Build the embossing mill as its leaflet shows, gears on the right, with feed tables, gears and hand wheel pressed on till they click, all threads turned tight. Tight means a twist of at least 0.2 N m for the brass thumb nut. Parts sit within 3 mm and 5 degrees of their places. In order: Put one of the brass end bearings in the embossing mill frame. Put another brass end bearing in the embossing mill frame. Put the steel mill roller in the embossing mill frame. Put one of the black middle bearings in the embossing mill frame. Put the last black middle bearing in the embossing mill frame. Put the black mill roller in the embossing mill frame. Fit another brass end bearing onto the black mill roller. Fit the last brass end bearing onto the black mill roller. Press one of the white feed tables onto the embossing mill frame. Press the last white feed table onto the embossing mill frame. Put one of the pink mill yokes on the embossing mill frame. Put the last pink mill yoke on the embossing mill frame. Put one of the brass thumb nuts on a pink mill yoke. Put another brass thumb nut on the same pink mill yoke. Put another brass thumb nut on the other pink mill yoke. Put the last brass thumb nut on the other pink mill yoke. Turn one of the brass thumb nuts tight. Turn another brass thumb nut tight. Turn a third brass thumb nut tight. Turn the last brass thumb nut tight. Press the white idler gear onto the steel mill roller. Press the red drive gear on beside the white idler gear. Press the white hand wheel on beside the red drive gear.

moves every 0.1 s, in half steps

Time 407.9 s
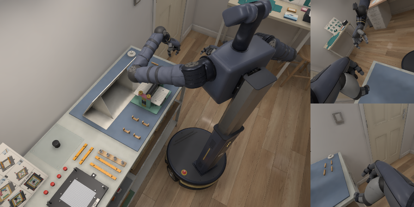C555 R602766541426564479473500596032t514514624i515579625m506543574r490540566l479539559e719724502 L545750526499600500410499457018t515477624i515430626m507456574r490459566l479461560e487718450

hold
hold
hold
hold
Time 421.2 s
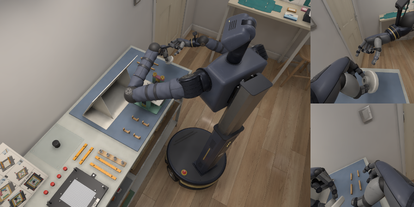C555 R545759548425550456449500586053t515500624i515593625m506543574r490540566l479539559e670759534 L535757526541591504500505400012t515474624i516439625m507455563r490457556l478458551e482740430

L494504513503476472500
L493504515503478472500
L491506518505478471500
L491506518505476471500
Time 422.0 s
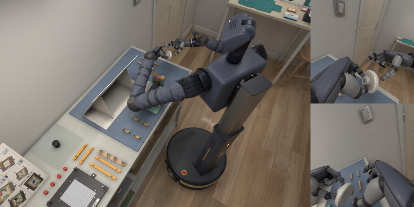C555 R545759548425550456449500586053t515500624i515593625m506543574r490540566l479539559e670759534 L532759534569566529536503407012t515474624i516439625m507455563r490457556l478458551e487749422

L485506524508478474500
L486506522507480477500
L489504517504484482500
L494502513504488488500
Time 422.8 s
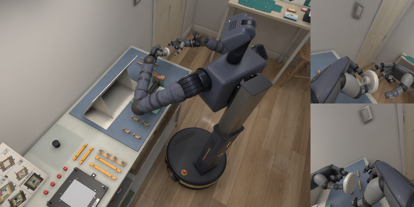C555 R545759548425550456449500586053t515500624i515593625m506543574r490540566l479539559e670759534 L529759540574550544551500414012t515474624i516439625m507455563r490457556l478458551e492756421

R492506494492502507500
R487510494486502513500
R484510491484502516500
R479506488487502513500 L500500500
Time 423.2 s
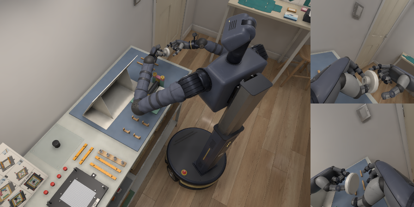C555 R542761547422541453450503586053t515500624i515593625m506543574r490540566l479539559e668762531 L529759540574550544551500414012t515474624i516439625m507455563r490457556l478458551e492756421

R477504487491502510500
R477498487
R479496488
hold
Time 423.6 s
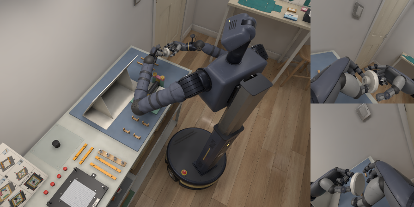C555 R537760544419534452450505587053t515500624i515593625m506543574r490540566l479539559e664765528 L529759540574550544551500414012t515474624i516439625m507455563r490457556l478458551e492756421

R497500497
hold
hold
Rt500506500i500495500
hold
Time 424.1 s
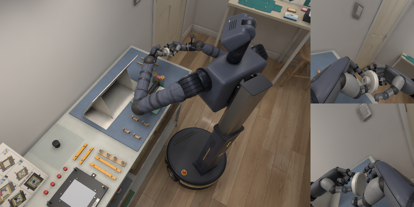C555 R537760544419534452451505587049t515503624i515591625m506543574r490540566l479539559e663765528 L529759540574550544551500414012t515474624i516439625m507455563r490457556l478458551e492756421

Rt500506500i500495500
Rt500506500i500494500
Rt500506500
Rt500501500i500495500
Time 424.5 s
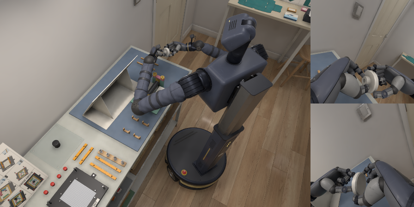C555 R537760544419534452450505587041t515508624i515586625m506543574r490540566l479539559e663765528 L529759540574550544551500414012t515474624i516439625m507455563r490457556l478458551e492756421

Rt500504500
Rt500512500i501488500m500500498r500500498l500501498
Rt501521498i502481498m500500497r500500497l501500497
Rt501522498i502479498m500500497l501500497
Ri502479498m500500497r500500497l501500497
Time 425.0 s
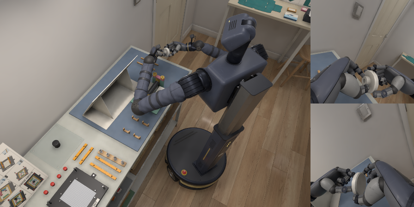C555 R537761544419534452450505587039t515510624i515584625m506543571r491540563l479539557e663765528 L529759540574550544551500414012t515474624i516439625m507455563r490457556l478458551e492756421

Rt502522498m500500497r500500497
Rm500500497l500500498
Rm500500497r499500497l500500498
Lt502492498i500506498
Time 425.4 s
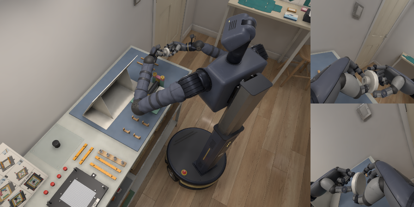C555 R537761544419534452450505587039t515510625i515584625m506543568r491540560l479539554e663765528 L529759540574550544551500414012t515474624i516439625m507455563r490457556l478458551e492756421

Rt502527496i502474496m500500497r500501498l500501498 Lt501494499i500505499
Rt503541489i504460489m500501498 Lt500498500i500502500
Rt504547486i505454486m500501498r500501499 Lt500501500i500499500
Rt504548485i505453485m500501498r499501499l500501499 Lt500503500i500498500
Lt500504500i500497500
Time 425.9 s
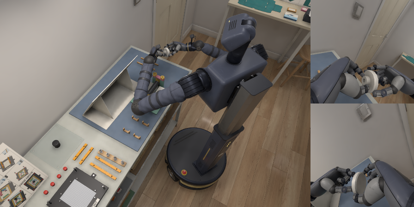C555 R537761544419534452450505587038t515511625i515584625m506544564r490541558l479540552e663765528 L529759540574550544551500414014t515475625i515437626m507455563r490457556l478458551e492756421

Ri505452484r500501499l500501499 Lt500505500i500497500
Lt500505500i500491500m500501505r500502503l500501501
Lt500502500m499500505r500503504l501502506
Rt507544486i505450484r500501499 Lm499502507r500502506l500501504
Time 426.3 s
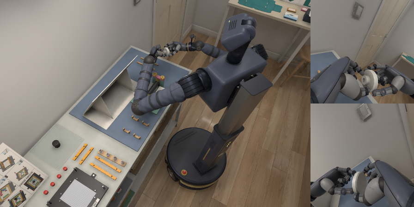C555 R537761544419534452450505587037t514513624i516586625m506545563r490542557l478542551e663765528 L529759540574550544551500414022t515480624i515430626m507456566r490458558l478459552e492756421

Lm500500506l500501502
R503500501 Lm500501505l500500502
R513502506 Lr500500502
R524506509500498500500e528482514 Lr500500502
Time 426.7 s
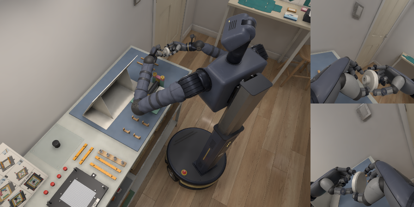C555 R537761544419534452450505587037t518513625i512586624m506545563r490543556l478542551e664765528 L529759540574550544551500414023t515480624i515427626m506457573r490460563l478460557e492756421

R520514489503488497500t501545485i508450485e526474521 Lr500500502l501500502
R507518464507478496500 L499498498r500500502
R491522442507472496500 L487492492r500500502
R481524431508468493500 L473482482l500501501
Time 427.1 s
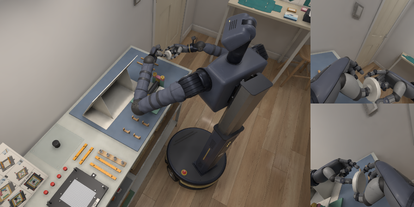C555 R540765538427538443440503580036t514515624i518588625m506545563r490543556l478542551e668760533 L528759540574550544551500414027t513483625i515427626m506457574r490460566l479460559e491755420

R474522422508466493500t505542487i503447484 L475462469t502495500
R475522426509468495500 L487442456t501498500
R477522426509468497500 L509426446
R479522427511470496500t507542487 L526418440
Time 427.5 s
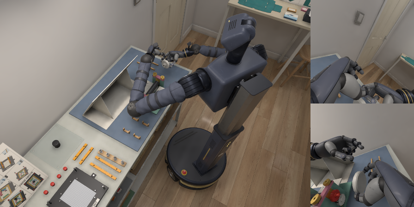C555 R535770521444545430422501563037t513515624i517588625m506545563r490543556l478542551e661758536 L526748531574550545551500414022t515479625i515427626m506457574r490460566l478461560e487748413

R479522431509474495500 L534416440e476456468
R476522436507478496500 L533414440e476454472
R479520450504486499500 L530414439
R485514467 L530414439
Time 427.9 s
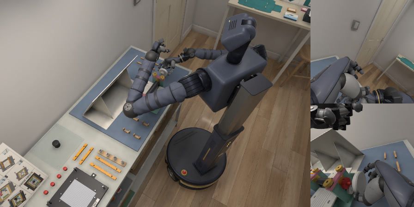C555 R531775508457550425413500550037t515514624i516587625m506545563r490543556l478542551e653760535 L532729518574550545552500414022t515479625i515427626m506457574r490460566l478461560e482739407

R493508485 L531412441
L532408445
L527406449
R500500500 L524404452
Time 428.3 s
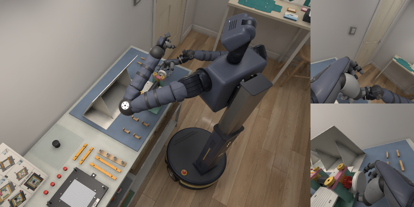C555 R530776506457550425413500550037t515514624i516587625m506545563r490543556l478542551e652760534 L538710506574550545552500414022t515479625i515427626m506457574r490460566l478461560e478729405

L520402453
L518402454
Rt506542486 L514410453498506505500
L507422453496512512500
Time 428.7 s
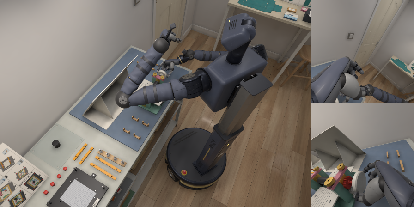C555 R530776506457550425413500550037t516514624i516587625m506545563r490543556l478542551e652761534 L542690496574552544551500414022t515479625i515427626m506457574r490460566l478461560e474718410

L493460462494520519500
L482498472491524524500
L475526481490524527500
L471540484490524527500
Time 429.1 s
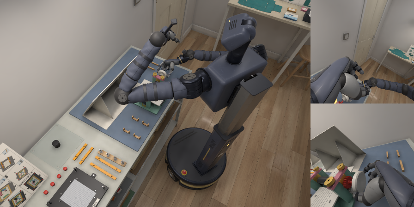C555 R530776506457550425413500550037t517514624i516587625m506545563r490543556l478542551e652761534 L539688488569566529537502407022t515479625i515427626m506457574r490460566l478461560e474714410

L471550484490526527500
L471554482493526528500
L467558477493524530500
L463564470495522529500
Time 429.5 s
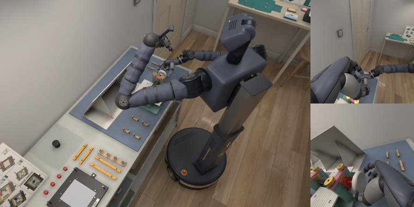C555 R530776506457550425413500550037t517514624i516587625m506545563r490543556l478542551e652761534 L532700484558580513519502402022t515479625i515427626m506457574r490460566l478461560e475717404

L459572465498524530500e519520437
L459576459498524530500e523546454
L455580454500522530500e531582475
L452582453501522527500e540594476
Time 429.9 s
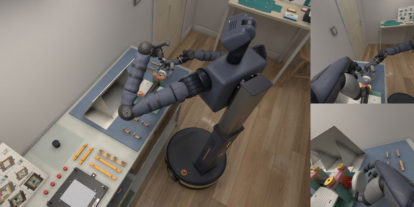C555 R530776506457550425413500550037t517514624i516587625m506545563r490543556l478542551e652761534 L522716475541591504501504400022t515479625i515427626m506457574r490460566l478461560e480727394

L454582450500522525500
L455582448501520527500
L455582448501520527500e560566454
L455582448501520527500e565544436
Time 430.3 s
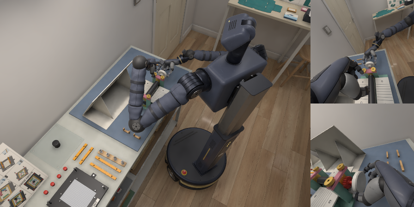C555 R530776506457550425413500550037t517514624i516587625m506545563r490543556l478542551e652761534 L511734464524597500486504401022t515479625i515427626m506457574r490460566l478461560e492746387

L455582448501522527500e567532431
L455582450503522527500e568524433
Rt503542486 L457580455501518523500e566520440
L466578463500514519500e564524459
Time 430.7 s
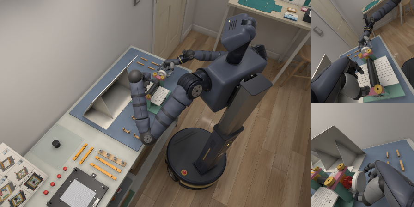C555 R530776506457550425413500550037t517514624i516587625m506545563r490543556l478542551e652761534 L501752453506600500471502404022t515479625i515427626m506457574r490460566l478461560e507752373

L480564479500510513500
R503500501 L493546492
L499524498
R500500500
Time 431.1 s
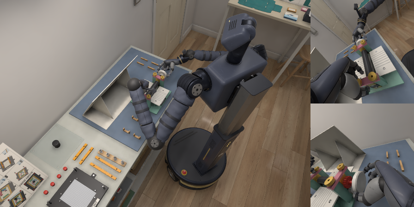C555 R530776506457550425413500550037t517514624i516587625m506545563r490543556l478542551e652760534 L498762450501600500467500406022t515479625i515427626m506457574r490460566l478461560e515756369

hold
hold
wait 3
L501498502
hold
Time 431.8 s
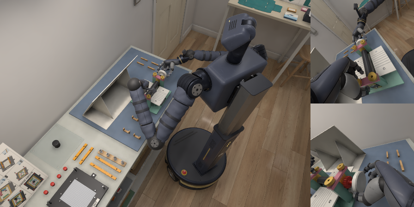C555 R530776506457550425413500550037t517514624i516587625m506545563r490543556l478542551e652761534 L498762451501600500467500406022t515479625i515427626m506457574r490460566l478461560e515756370

hold
L500500500
hold
R501500497 Lt500495500i500506500
R503500495502498499500
R502502493 Lt500495500i500507500
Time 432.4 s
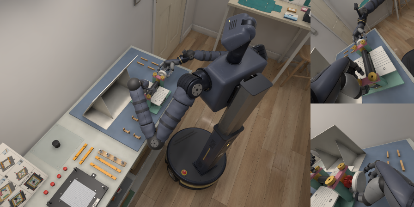C555 R530776505458551425413500549037t517514624i516587625m506545563r490543556l478542551e652761534 L498762451501600500467500406016t515475625i515432626m506457574r490460566l478461560e515756370

R499502492 Lt500495500i500507500
R497500491 Lt500495500i500507500
R494498489 Lt500495500i500507500
R494500489 Lt500495500i501507500
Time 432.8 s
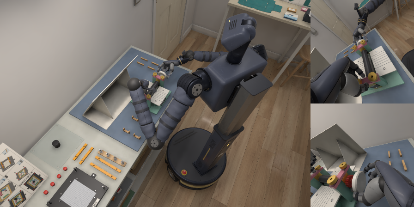C555 R529776503458551425413500549037t517514624i516587625m506545563r490543556l478542551e651761534 L498762451501600500467500406006t515469625i516440626m506457574r490460566l478461560e515756370

R494500489t502542486 Lt500495500
R496500493 Lt499495500
R499498496 Lt500498499i500503499
Lt500497500i500500499
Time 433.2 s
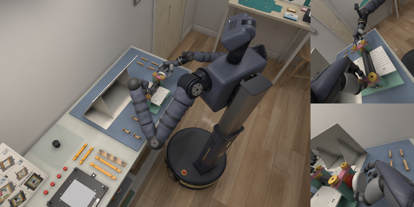C555 R529776502458551425413500549037t515514624i516588625m506545563r490543556l478542551e650762533 L498762451501600500467500406000t515464624i516444626m506457574r490460566l478461560e515756370

R499500498 Lt500498500
hold
hold
R499500498
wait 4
L499502498
hold
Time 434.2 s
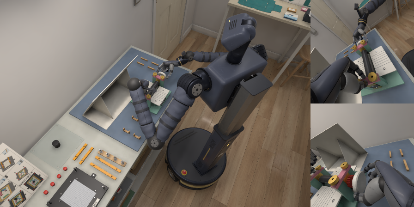C555 R528776502458551425413500549037t515514624i516588625m506545563r490543556l478542551e650762533 L498762451501600500467500406000t515462624i516444625m506457574r490460566l478461560e515756370

Rt505542486
hold
hold
L500508500
L499518498501500502500
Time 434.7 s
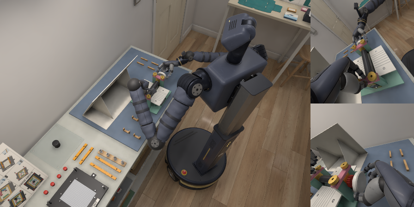C555 R528776502458551425413500549037t515514624i516588625m506545563r490543556l478542551e650762533 L498763451501600500467500406000t515462624i517444625m506457574r490460566l478461560e516756369

L499522498
L499526496
R496500495 L499532496t501495499i500501500
R490502491 L498538494t501488496i501506498m500500498r500500497l501499498
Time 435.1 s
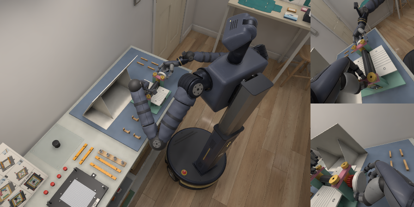C555 R529776502457551425413500549037t515515624i516588625m506545563r490543556l478542551e650762533 L499764451499600502467501406000t515464625i517446624m506457574r490460566l478461560e517757369

R489500487 L496540495t502481494i502511496m500500497
R489500485 Lt502479492i502513495m500500497r500500497l501499497
R485502482 Lt502478492m500500497r500500497
R484502478 Lt502478492m500500497r500500497l500500498
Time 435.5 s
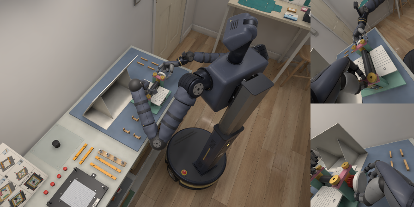C555 R528776501457551425413499550036t514515624i515588624m506545563r490543556l478542551e649763532 L499764452498600501467501406000t515465625i517447623m506457570r490460562l479460556e517757369

R483502474 Lt502479492i502511495m500500497r500500497l500500498
R482502472t508542486
R482502472t506543486i506449486 Lt502480493i502509496m500500497r500499497l500499498
R483502476 Lt502478492i502511496m500500497l500499498
